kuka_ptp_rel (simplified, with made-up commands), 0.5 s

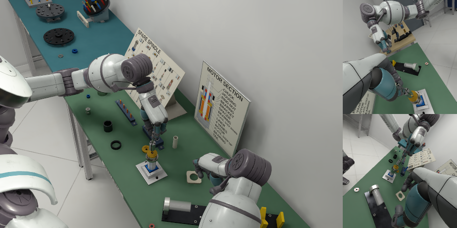R joints 75 55 -28 107 101 -92 -47, 640 -287 218, 0 1 -100, 4 100 1, 27, tips 24 25 133, 25 91 135, 9 54 93. L joints 84 31 -43 120 78 -87 -7, 592 -21 232, -1 -3 -100, -19 98 -3, 0, tips 21 -46 152, 25 -68 154, 9 -55 80. Torso joints 393. Base. Camera 162 -707 1143, 42 57 -70, 84 -54 7

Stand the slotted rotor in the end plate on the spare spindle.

R: GRIP(27.7)
L: PTP_REL {A1 -1.37, A2 0.61, A3 0.62, A4 0.91, A5 -1.22, A6 1.62, A7 1.32}
L: GRIP(0.3)
L: SET_thumb({thumb_x 1.6, thumb_y -0.3, thumb_z -0.2})
L: SET_middle({middle_x 0.0, middle_y -1.0, middle_z -0.8})
